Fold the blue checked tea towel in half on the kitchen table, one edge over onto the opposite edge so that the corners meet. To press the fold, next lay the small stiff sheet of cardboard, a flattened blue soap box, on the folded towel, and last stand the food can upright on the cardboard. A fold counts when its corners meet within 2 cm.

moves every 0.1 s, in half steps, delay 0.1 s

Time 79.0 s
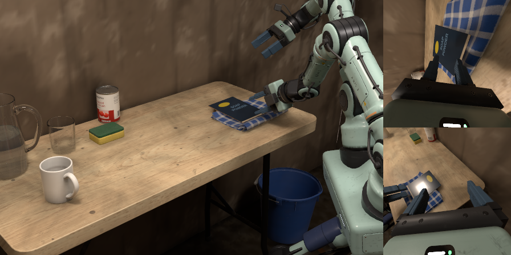C526 R563630687421559484475493597094e609570626 L556662634440554559539584462040e595578545

L508478458
L478456446
L444436426498498499500
L427430409498496499500
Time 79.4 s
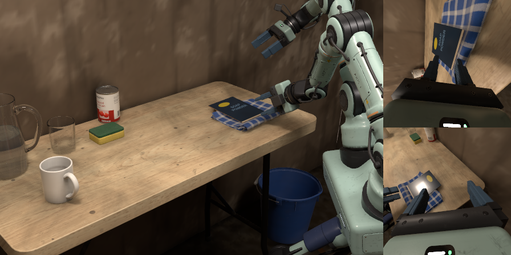C526 R563630687421559484475493597094e609570626 L559659627440554559539584462040e596573540

L442446425
Re485504500
Re476506500 L491492487
Re470508499 L496500498498498499500
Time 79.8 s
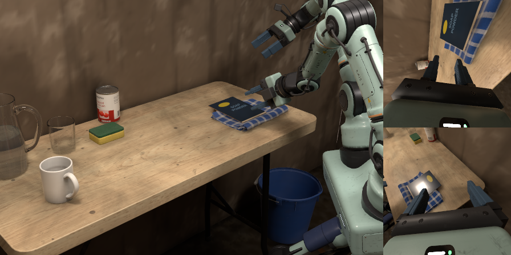C526 R563630687421559484475493597094e609570626 L549649614440555558539584462040e591565527

Re470508499 L498500499
Re470508499
R500500500e470510499
Re469510501
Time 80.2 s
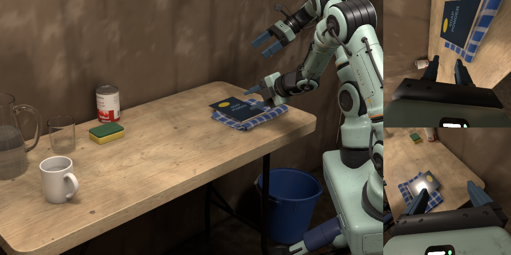C526 R563630687421559484475493597094e604571626 L549649614439555557540583462040e592565527

Re467512500
Re464514501
Re464518501
Re462522502
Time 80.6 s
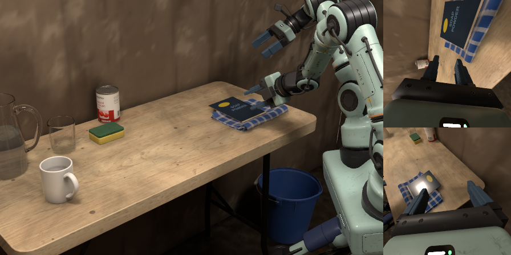C526 R563630687421559484475493597094e598573626 L549649614439555557540583462040e592565527

Re459524503
Re456528504
Re454532505
Re453538507
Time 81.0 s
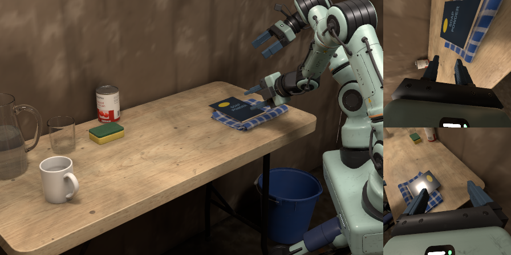C526 R563630687421559484475493597094e592577626 L549649614439555557540583462040e592565527

Re453542507
Re455546508
Re456550509
R481500489499504502500 L484490473501498498500
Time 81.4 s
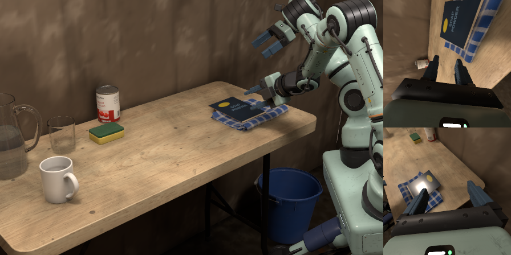C526 R563630687421559484475493597094e584583627 L549649614439555557540583462040e592565527

R452500471500510504500 L456474432499494497500
R414500447499518506500e450460422 L432462390497490497500
R385498430500524509500e440448391 L419456369497486497500
R367500420498528508500e437450372 L418458361498486495500
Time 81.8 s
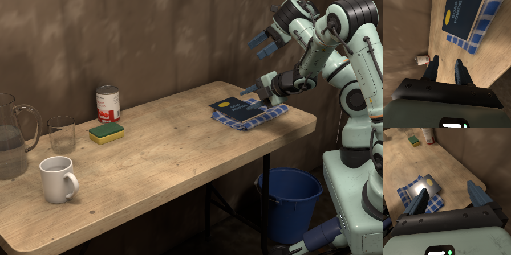C526 R556630684419557488480492598094e577584622 L544646606439556555542583463040e590561520

R363500415499530511500e439460360 L419458364496486494500
R359498414499530511500e442474353 L418460361496486494500
R358498411499530511500e446488350 L418458361495486496500
R356498412500530509500e452500346 L418460361495484496500
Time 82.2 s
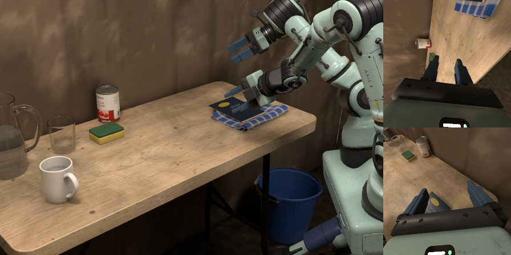C526 R534631670415553502497492600094e566577600 L530639583436559549547581465040e588555501

R356498410500530509500e460510347 L418460361495484496500
R358498411499532511500e468520349 L419460364496484494500
R358498411499532511500e478528356 L420458362498486495500
R358498411499532511500e484538363 L419458364498486495500
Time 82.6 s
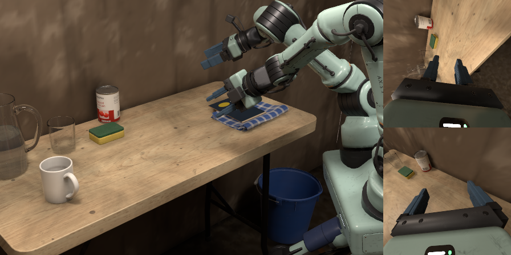C526 R510630656414548517515492599094e559578575 L517632560434562542552579467040e589553484

R358500411499530511500e490544372 L420458362495486496500
R360500412499530511500e494548387 L421458365495486496500
R359500414499532511500e498550404 L422458368495486496500
R358504415499532511500e497550424 L430462380497488497500
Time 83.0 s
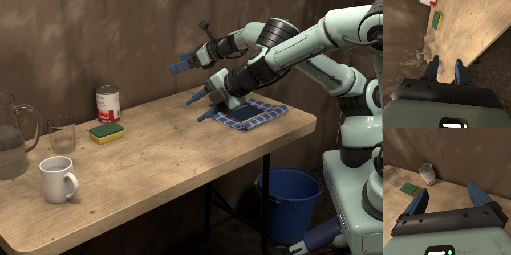C526 R484630640416543534535495593094e557587549 L501624534432565535558576471040e592554468

R356510416499532511500e493546448 L440470400497490497500
R359526424499532511500 L461478432
R359546438501532512500 L478488466
R381564463500530509500 L492496488
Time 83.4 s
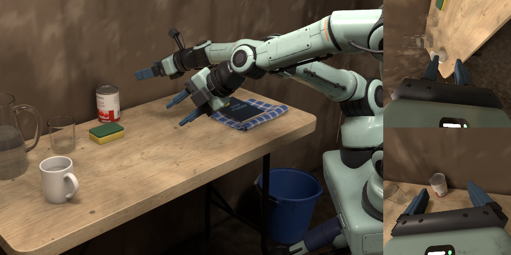C526 R463631627421538547550497586094e556592543 L493620519432566531561575473040e593554465

R411572488501522507500
R449558505500514504500
R476536509
hold
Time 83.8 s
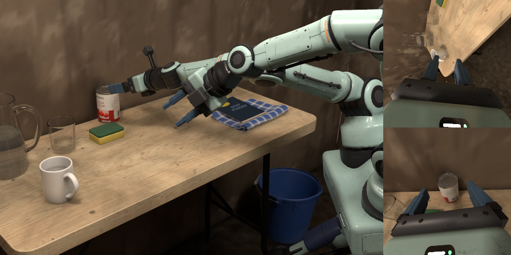C526 R446642623427535559562500578094e550600549 L492619517432566530561575473040e593554464

hold
hold
hold
hold
R483514512
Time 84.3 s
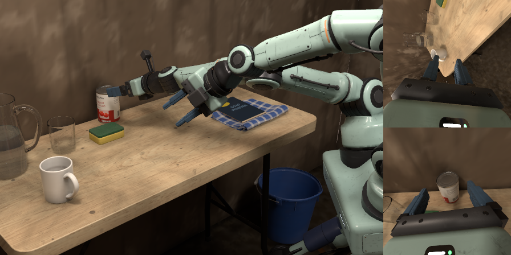C526 R445644624427534559563500578094e549602550 L492619517432566530561575473040e593554465

R469528525
R455542536
R452546542
R450548541
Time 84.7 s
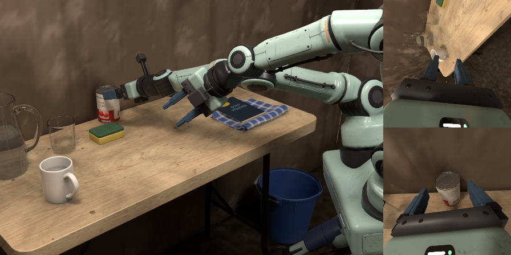C526 R440648628427535559563500578094e546605556 L492619517432566530561575473040e593554465

R451546539
R452544537
R457538535
R473526525
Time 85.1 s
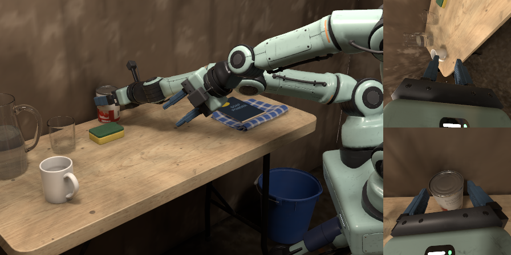C526 R432656634427535559563500578094e542614571 L492619517432566530561575473040e593554465

R487512514
hold
hold
hold
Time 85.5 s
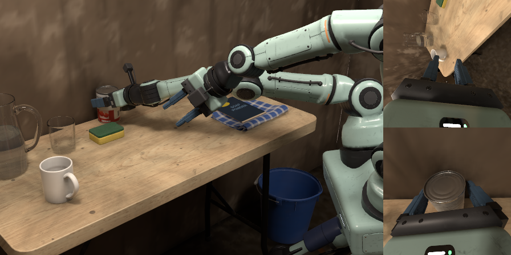C526 R430658636427534559563500578094e542620579 L492619517432566530561575473040e593554465

R499500502500500500460
R500500500500500500460
R500500500500500500460
R500500500500500500490
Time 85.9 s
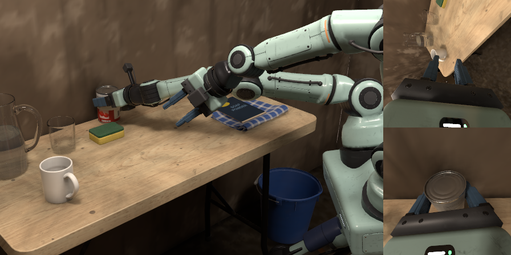C526 R430658636427534559563500578078e542620580 L492619517432566530561575473040e593554465

R500500500500500500490
R500500500499500502490
hold
hold
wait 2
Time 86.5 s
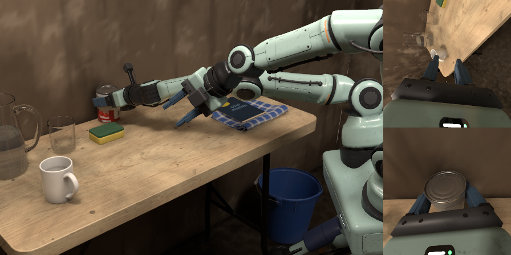C526 R430658636427534559563500578078e542620579 L492619517432566530561575473040e593554465

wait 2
R509474491500498500500
R519448482500496500500
R543422473500492500500
R568412476500490500500
R593432490500488500500e526448367
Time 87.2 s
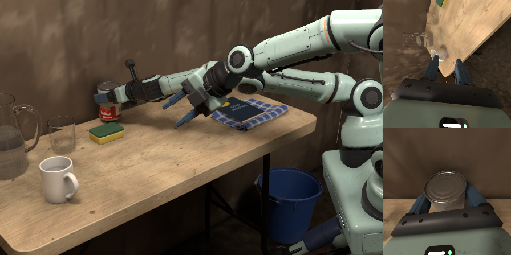C526 R432653634426534557561500579078e543612573 L492619518432567530561575473040e593554465

R606450504500488500500e523488372
R614470515502486501500
R620476517501484503500
R628484519501484503500
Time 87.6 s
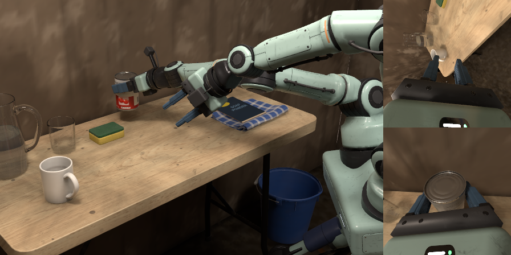C526 R448644633422535551555500584078e547606552 L492619517432567530561575473040e593554465

R631488521501482503500e512506459
R633492521502482501500e511488481
R633494521502482501500
R631496521502482501500
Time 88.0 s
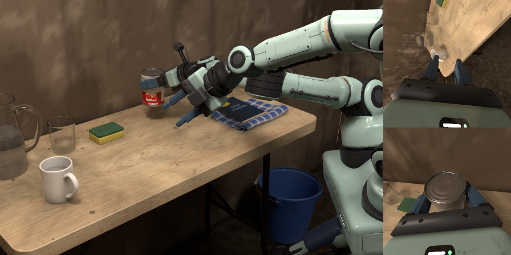C526 R473642637416535542545501589078e550606544 L492619517432567530561575473040e593555465

R633496521502482501500e499474526
R633496521502482501500e494478541
R633496521502482501500e491478553
R633496521500482500500e490478570
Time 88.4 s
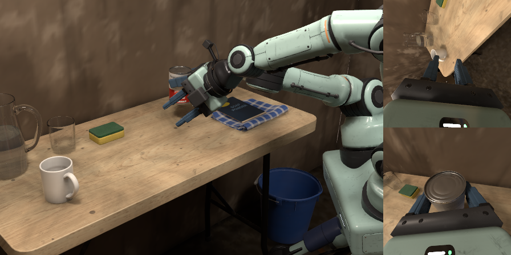C526 R492641639413534534537500593078e550602547 L492619517432566530561575473040e593554465

R633496521501480498500e488480585
R635496522501480498500e495466601
R635496522502482501500e513438620
R633500521502482501500e536414637
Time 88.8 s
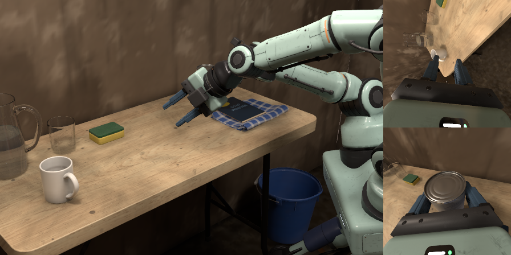C526 R514641643410535525526500596078e548598559 L492619517432567530561575473040e593554465

R628506519502482501500e555406648
R605524515502482501500e564420644
R570550510500484500500e560446629
R535562505502488501500e549470604
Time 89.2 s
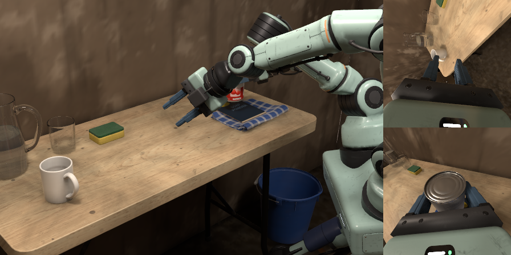C526 R536642646408535516517500599078e555584582 L492619517432566530561575473040e593554465

R514558502e538484577
R504544500e528490550
R502536501e518496537
R500526500e511502525
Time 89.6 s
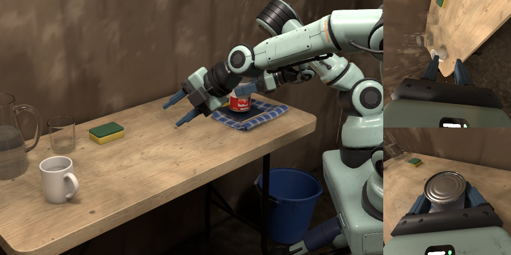C526 R540652646407534511512500599078e562580597 L492619518432566530561575473040e593554465

Re507502514
hold
R501502498498500499500
hold
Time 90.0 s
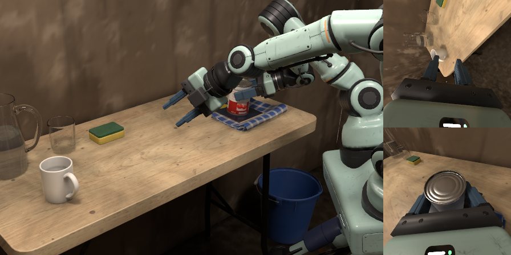C526 R540655646407534511512499599078e564580600 L492619517432567530561575473040e593554465

hold
hold
hold
hold
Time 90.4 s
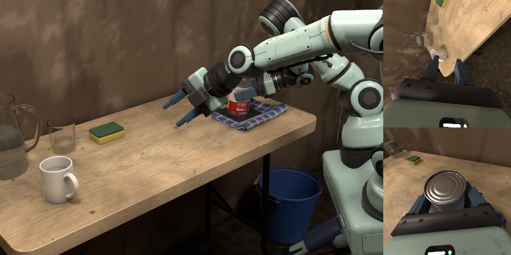C526 R540655646407534511512500599078e564580600 L492619517432566530561575473040e593554465

hold
hold
hold
hold
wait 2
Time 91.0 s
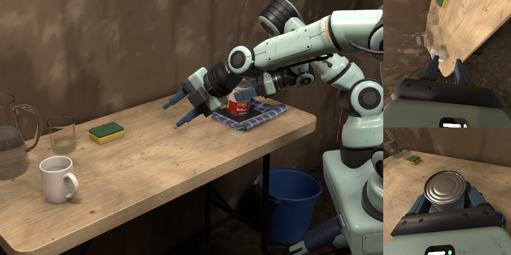C526 R540655646407534511512500599078e564580600 L492619517432566530561575473040e593555465

hold
hold
hold
hold
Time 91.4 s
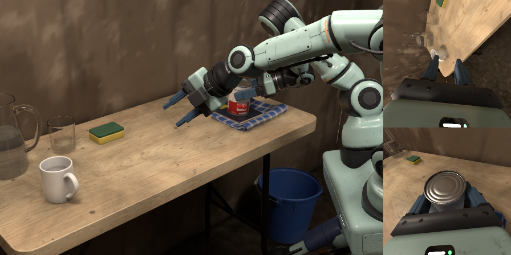C526 R540655646407534511512500599078e564580600 L492619517432566530561575473040e593555465

hold
hold
hold
hold
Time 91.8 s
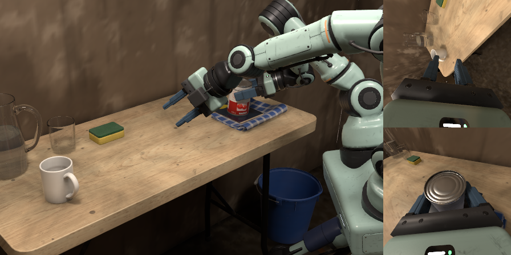C526 R540655646407534511512500599078e564580600 L492619517432566530561575473040e593555465

hold
hold
hold
hold
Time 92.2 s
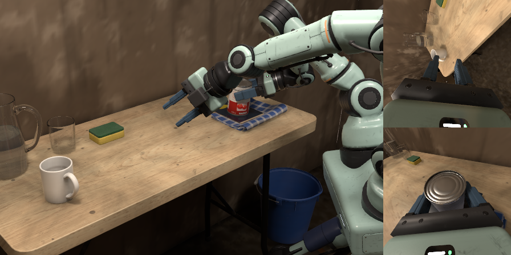C526 R540655646407534511512500599078e564580600 L492619517432566530561575473040e593555465

hold
hold
hold
hold
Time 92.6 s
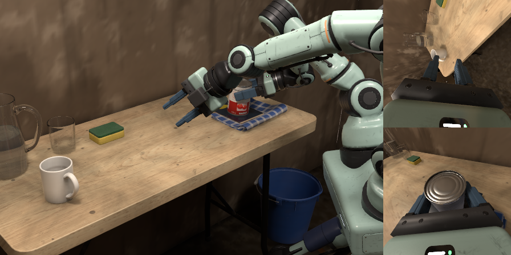C526 R540655646407534511512500599078e564580600 L492619517432566530561575473040e593555465

hold
hold
hold
hold
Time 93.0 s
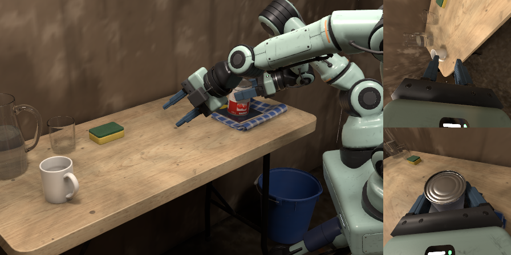C526 R540655646407534511512500599078e564580600 L492619517432566530561575473040e593555465

hold
hold
hold
hold
hold
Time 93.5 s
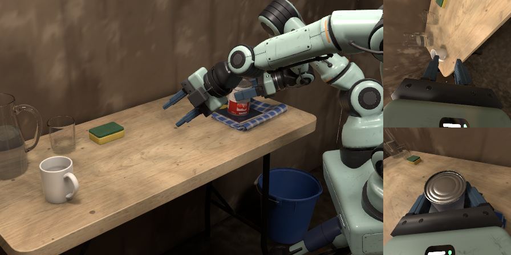C526 R540655646407534511512500599078e564580600 L492619517432566530561575473040e593555465

hold
hold
hold
hold
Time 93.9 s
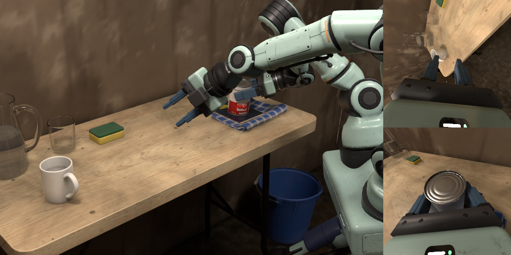C526 R540655646407534511512500599078e564580600 L492619517432566530561575473040e593555465

hold
hold
R500498500
hold
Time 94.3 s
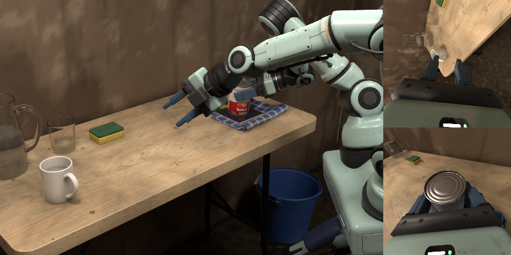C526 R540655646407534511512500599078e564580600 L492619517432566530561575473040e593555465

hold
R500500500
hold
R500498500
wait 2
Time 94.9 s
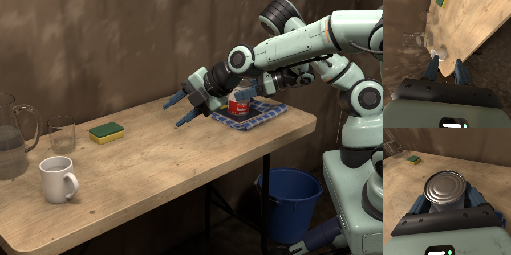C526 R540655646407534511512500599078e564580600 L492619517432566530561575473040e593555465

hold
R500500500500500500516
hold
hold
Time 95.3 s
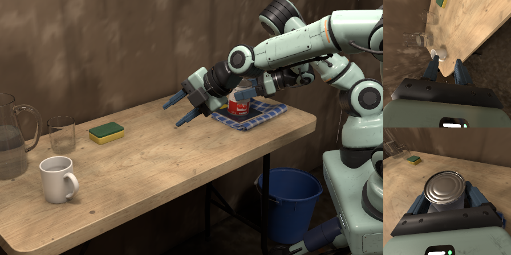C526 R540655646407534511512500599094e564579600 L492619517432566530561575473040e593555465

hold
hold
R507492499e513486501
R518478499e535464505
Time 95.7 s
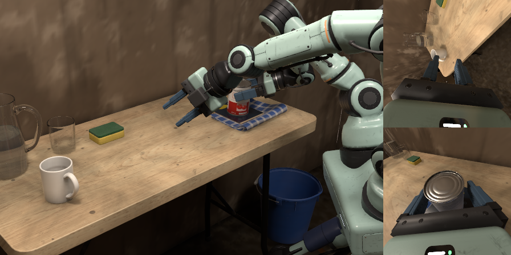C526 R540655646407534511512500599094e564580600 L492619517432566530561575473040e593555465

R532456497e554444498
R541436497e558436483
R545416494e549440461
R542400495e527454442
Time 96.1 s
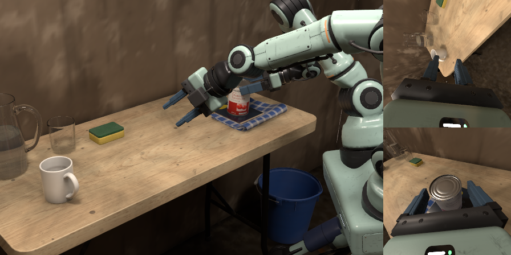C526 R545647646407534511512500599094e571572599 L492619517432567530561575473040e593555465

R536400494
R528412495
R519440498
R509466500
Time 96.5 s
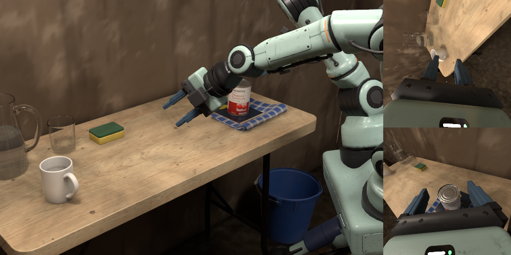C526 R552631645407535511512500599094e573566588 L492619517432566530561575473040e593554465

hold
hold
R500500500
hold
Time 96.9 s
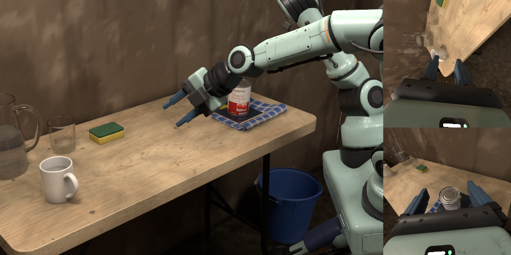C526 R552629645407534511512500599094e573566587 L492619517432567530561575473040e593554465

hold
hold
hold
hold
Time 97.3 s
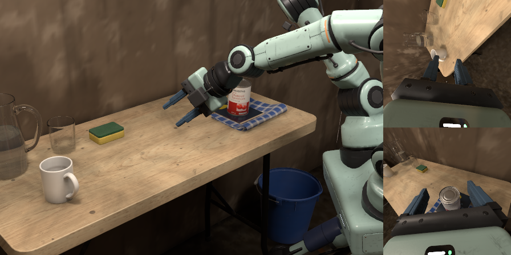C526 R552629645407534511512500599094e573566587 L492619517432566530561575473040e593554465

hold
hold
hold
hold
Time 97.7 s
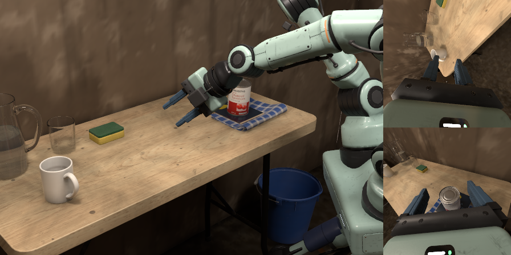C526 R552629645407534511512500599094e573566587 L492619517432566530561575473040e593554465

done
